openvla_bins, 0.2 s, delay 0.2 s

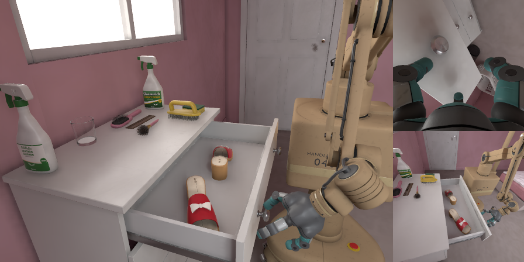R 196 236 618, -62 58 53, 2 68 -73, 97, tips 0 -59 119, 51 30 119, -51 29 120. Camera 534, -5 -92 -38

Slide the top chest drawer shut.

115 127 134 128 128 128 187 128 128 128 128 128 128 128 128 128
